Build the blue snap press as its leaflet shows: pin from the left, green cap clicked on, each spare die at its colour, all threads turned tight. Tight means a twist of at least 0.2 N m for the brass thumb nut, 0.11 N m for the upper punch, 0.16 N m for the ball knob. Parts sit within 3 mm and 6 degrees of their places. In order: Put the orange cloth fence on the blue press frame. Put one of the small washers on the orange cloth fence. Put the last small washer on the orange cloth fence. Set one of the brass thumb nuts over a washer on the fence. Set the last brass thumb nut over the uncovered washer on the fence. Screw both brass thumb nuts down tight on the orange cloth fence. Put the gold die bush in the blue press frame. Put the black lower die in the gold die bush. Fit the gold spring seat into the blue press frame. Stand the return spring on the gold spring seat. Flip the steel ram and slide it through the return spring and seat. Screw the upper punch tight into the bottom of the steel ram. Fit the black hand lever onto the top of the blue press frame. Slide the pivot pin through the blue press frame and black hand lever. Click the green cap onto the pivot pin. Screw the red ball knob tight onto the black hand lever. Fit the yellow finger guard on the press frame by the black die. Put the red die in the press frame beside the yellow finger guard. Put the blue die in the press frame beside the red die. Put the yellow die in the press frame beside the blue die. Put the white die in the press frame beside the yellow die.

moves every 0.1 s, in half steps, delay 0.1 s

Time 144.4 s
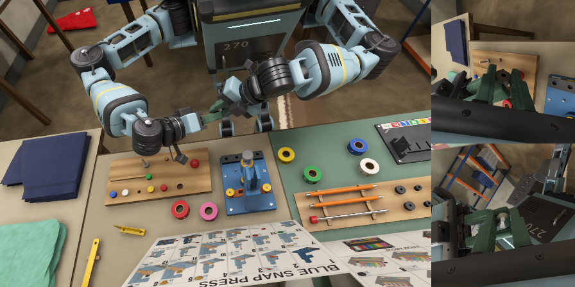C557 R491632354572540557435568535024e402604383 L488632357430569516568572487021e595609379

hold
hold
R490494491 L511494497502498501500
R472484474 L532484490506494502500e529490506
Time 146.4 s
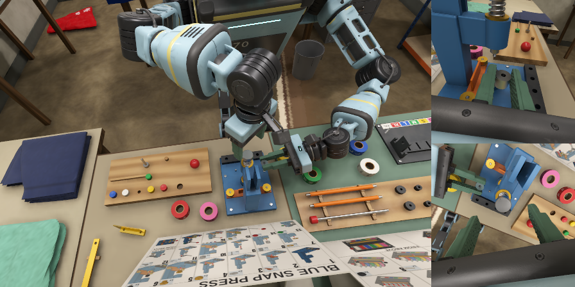C557 R511623322500600501431501427070e451576370 L521663326404519482482504598021e619645397

L463512484509496505500
L481504495502498501500
hold
hold
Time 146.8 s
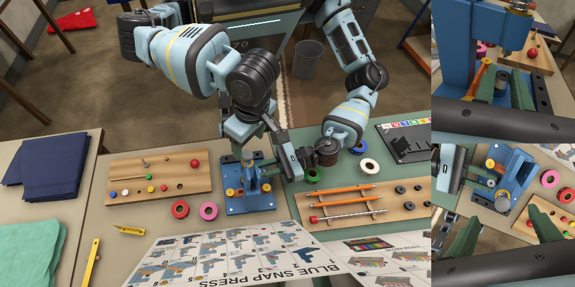C557 R511623322500600501431501427070e451576370 L516665323403517481480500598021e614647396

hold
R498516499500478500474 L478500496
R499532502500454500500 L461500491500498500500
R499546504500434500500 L458496493
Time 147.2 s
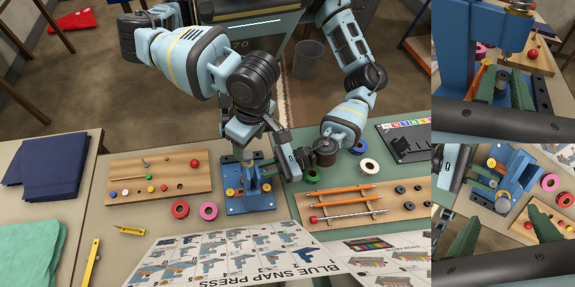C557 R511626322500600501444501417054e450578369 L512665323403517480480500598021e611647394

R499552504501424498500 L471494494
R501546502501432498500 L484496498501500498500
R499534502500448500500
R499518502500472500500 L500498500
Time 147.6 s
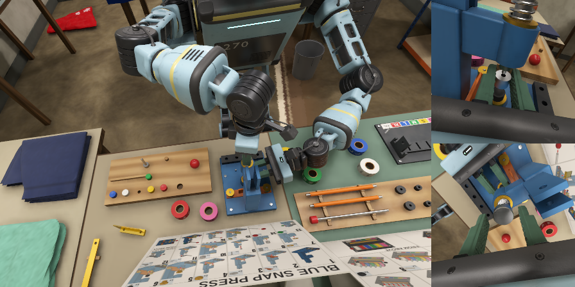C557 R510636323500600501490501401044e447584367 L507664322404518480480500598021e608646393

R500506500500492500476
hold
R500500500500500500500
hold
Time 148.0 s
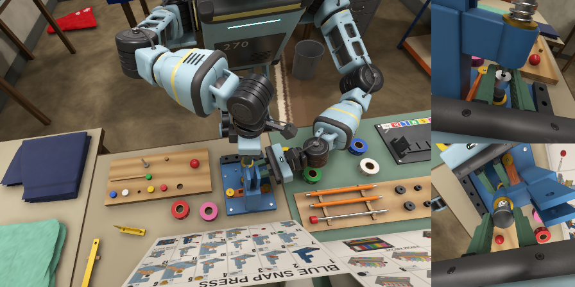C557 R510637323500600501494501400029e447585367 L507664322404518480480500598021e608646393

hold
L500496500
L500494500
L500490500
L500488500
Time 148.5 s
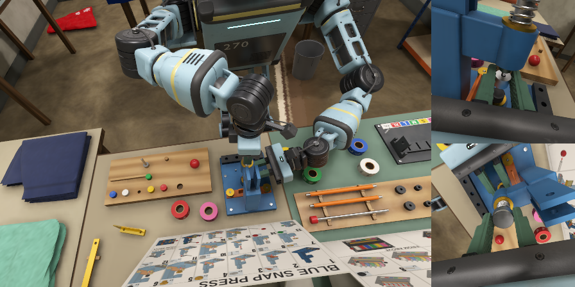C557 R510637323500600501494501400029e447585367 L507663322404518480480500598021e608645392

L500492500
hold
hold
R500500500500522500500 L500498500
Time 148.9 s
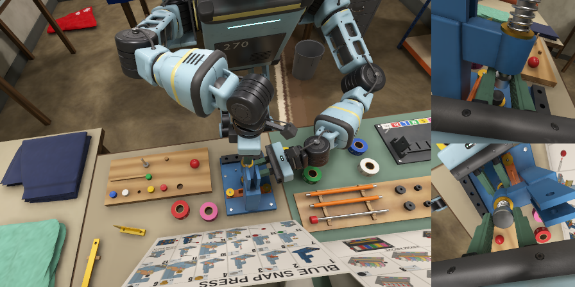C557 R510637323500600501494501400029e447585367 L507662322404518480480500598021e608645392

R500500500500548500500
R500500500500576500500e501486504
R500500500500596500500
R500500500500604500500
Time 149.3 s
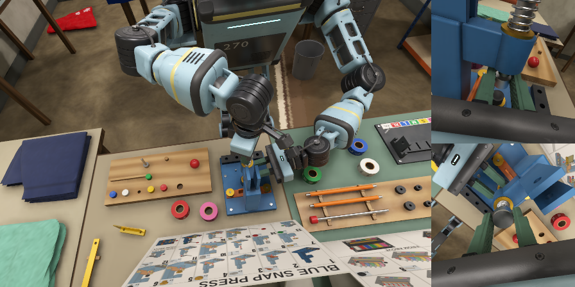C557 R510636323501600501444501417029e447582368 L507662322404518480480500598021e608645392

R500502500500606500500
R500500500500606500500e505482505
R500500500502606501500
R499500502502606501500
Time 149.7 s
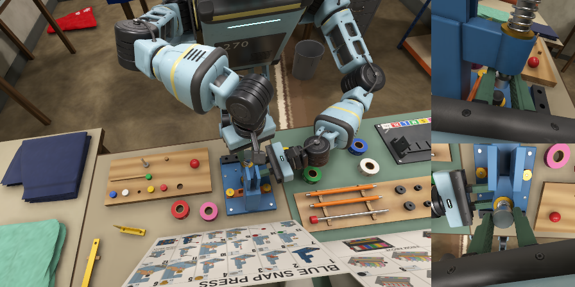C557 R510637323501600501402501482029e448579369 L507662322404518480480499598021e608645392

R499500502500604500500 L500498500
R500500500500584500500
R500500500502560501500
R500500500502534501500 L500504500
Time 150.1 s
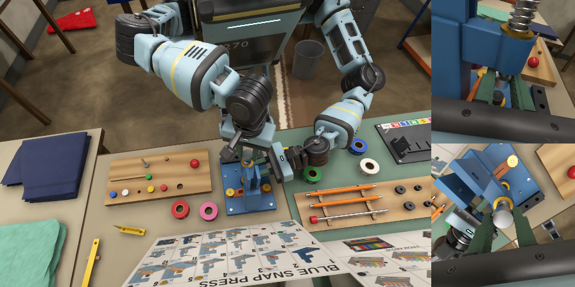C557 R510637323501600501410500543029e448577369 L507662322404518480480499598021e608645392

L500508500
L500510500
hold
hold
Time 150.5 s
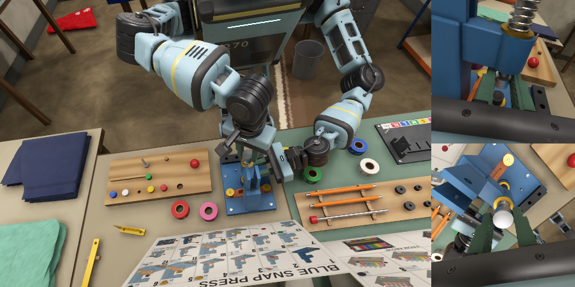C557 R510637323501600501412500548029e449577369 L507662322404517480480500598021e608645392

L500506500
L500502500501500498510
L500502500500500500506
L500500500500500500500
hold
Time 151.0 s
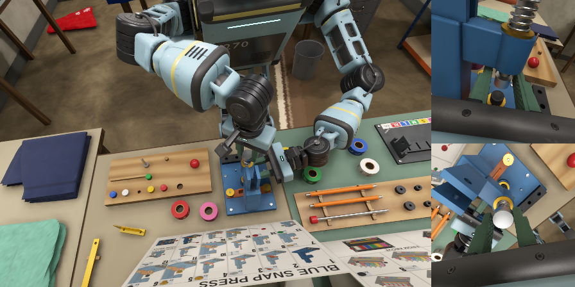C557 R510637323501600502412500548029e449577369 L507662322404518480480500598027e608645392

L502500501
L507504498
L506504493
L486506490
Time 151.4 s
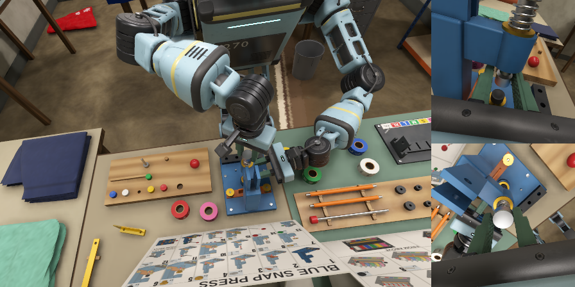C557 R510637323501600501412500548029e449577369 L508663321404518480480500598027e608645392

L464508488
L452510487
R500500500 L453510489
L469508500
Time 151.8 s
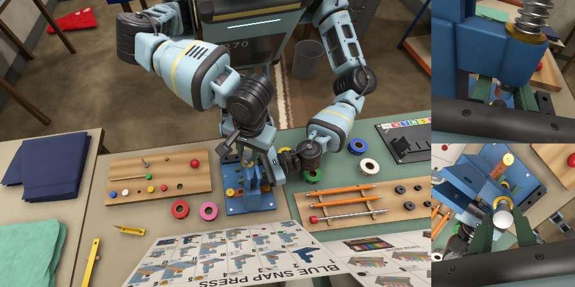C557 R511637323501600501412500548029e449577369 L500664319403518481480500598027e600646390

L489504511
L516498517
L540492513e545492508
L548490513
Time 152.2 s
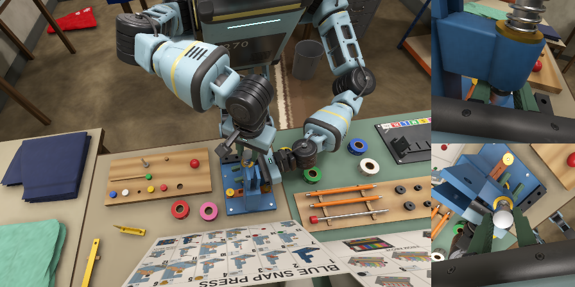C557 R510637323501600502412500548029e449577369 L502664322404518480480500598027e604646391

L547490511
L531492500
L509496488
L482504483
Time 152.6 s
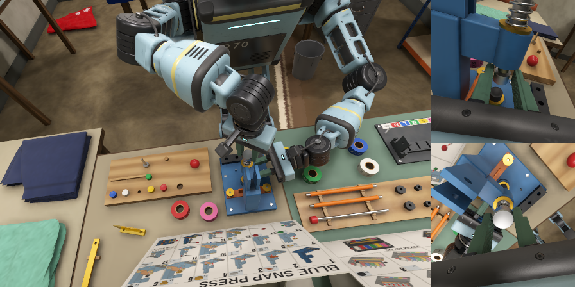C557 R510637323500600501412500548029e449577369 L509663322404518480480500598027e609645392

R500500500500500500500 L460508487
L452510487
L453510489
L469508500
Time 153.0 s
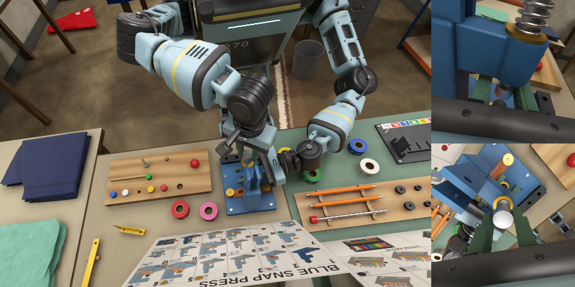C557 R511637323500600501412500548029e449577369 L500664319403518481480500598027e600646390

L489504511
L516498517
L540492513
L548490513
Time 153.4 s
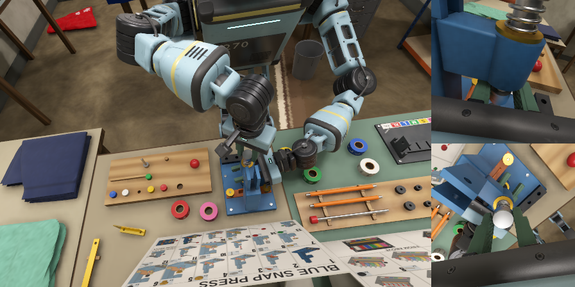C557 R510637323501600502412500548029e449577369 L502664322404518480480500598027e604646391

L545490510
L531492500
L512496487
L484504483
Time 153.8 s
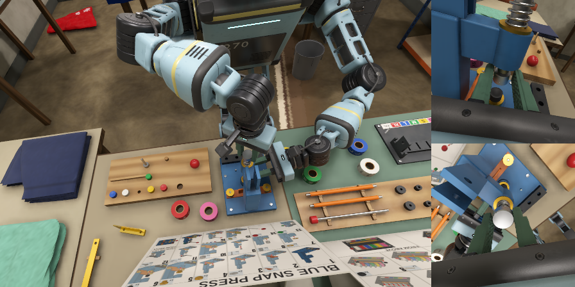C557 R510637323500600501412500548029e449577369 L509663322404518480480500598027e609645392

L460508487
L452510487
L453510489
L469506500
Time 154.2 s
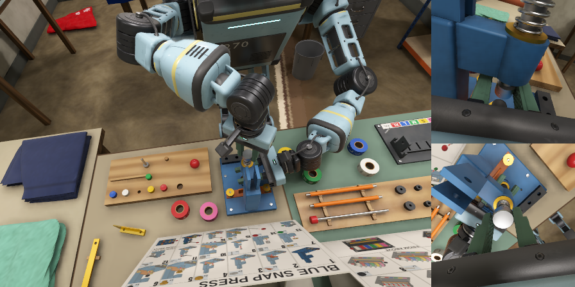C557 R511637323500600501412500548029e449577369 L500664319404518481480500598027e600646390

L491504512
L518498517
L536494512
L526494509
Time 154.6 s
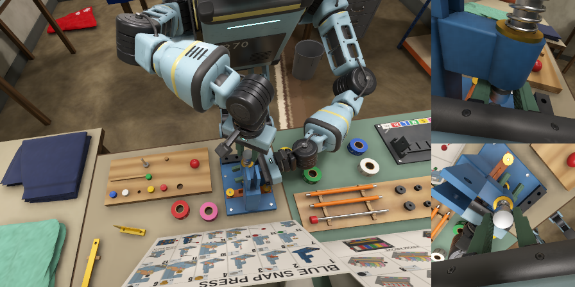C557 R510637323501600502412500548029e449577369 L502664322404518480480500598027e604646391

L509496505
hold
hold
L521494508
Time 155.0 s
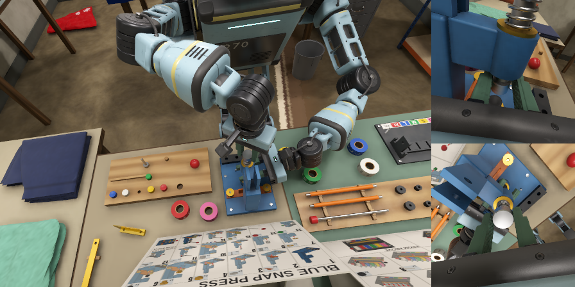C557 R510637323500600502412500548029e449577369 L503664322404518480480500598027e605646392

L537492508e537490510
L531492500
L512496487
L484504483
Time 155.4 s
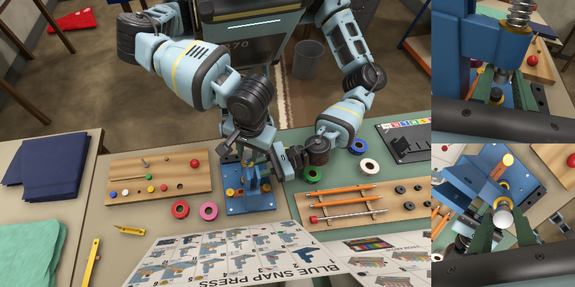C557 R511637323500600501412500548029e449577369 L509663322404518480480500598027e609645392

L460508487
L450510486
L453510489
L471508500
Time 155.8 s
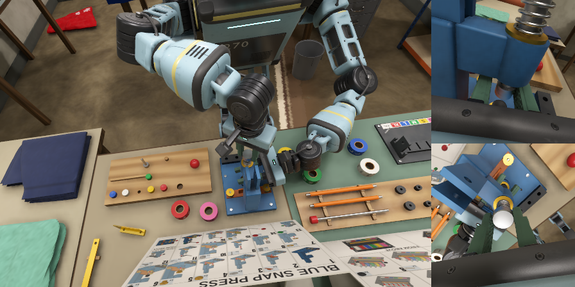C557 R511637323501600501412500548029e449577369 L499664319404518481480500598027e600645390

L490502514
L516498517
L540492513
L548490513
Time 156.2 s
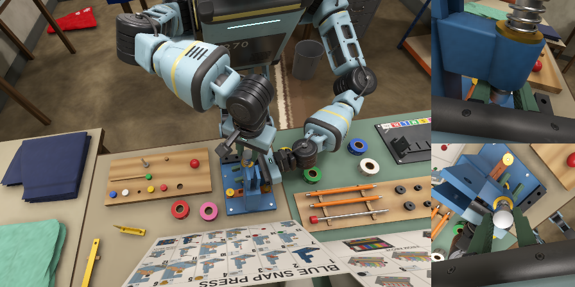C557 R510637323501600502412500548029e449577369 L502664322404518480480500598027e604646391

L547490511
L531492500
L509498488
L482504483
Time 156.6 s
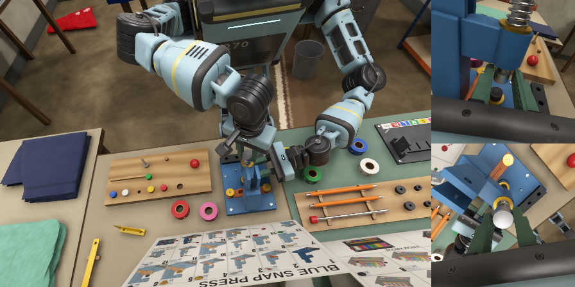C557 R510637323500600501412500548029e449577369 L509663322404518480480500598027e609645392

L461506485
L452508487
L453510489
L469508500
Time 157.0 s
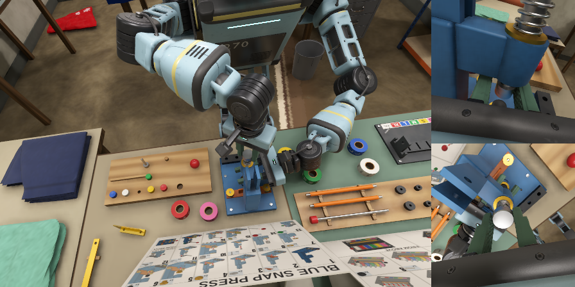C557 R511637323500600501412500548029e449577369 L500664319403518481480500598027e600646390

L489504511
L516496517
L538492512
L546490506
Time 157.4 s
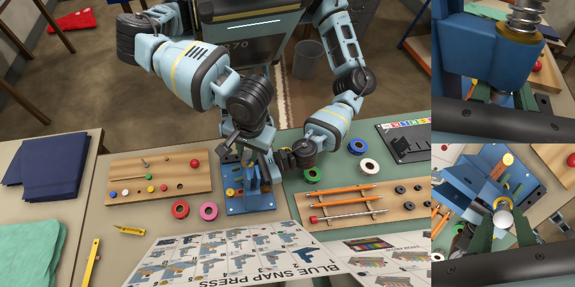C557 R510637323501600501412500548029e449577369 L502664322404518480480500598027e604646391

L541490501
L525494499
hold
hold
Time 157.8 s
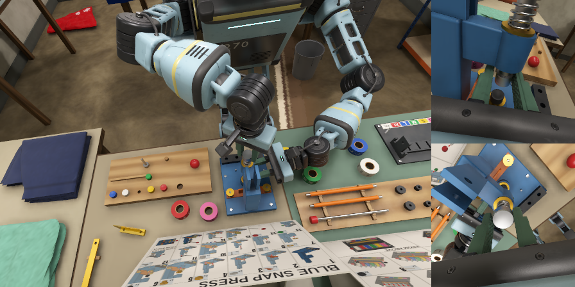C557 R510637323500600501412500548029e449577369 L508663322404518480480500598027e608646392

L500500500500500500485
hold
L500498500
hold
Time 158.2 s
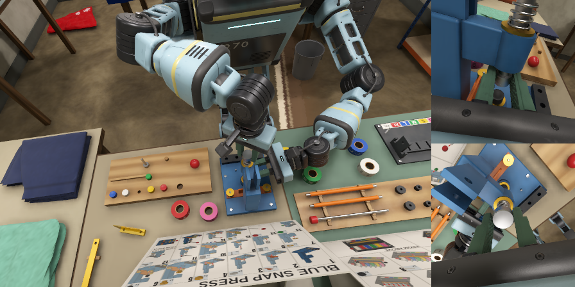C557 R510637323500600501412500548029e449577369 L507663322404518480480500598021e608645392

R499500502500504500500
R499500502500520500500e503490503
R500500500502540501500
R500500500502564501500
R500502500500582500500
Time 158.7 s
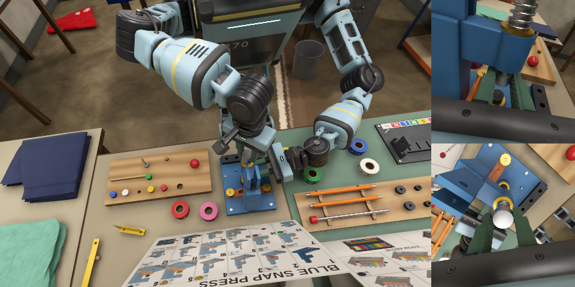C557 R510636323500600501423499564029e450575370 L507663322403518481481500598021e608645392

R500500500500574500500
R500500500500554500500
R500500500500530500500
L500500500
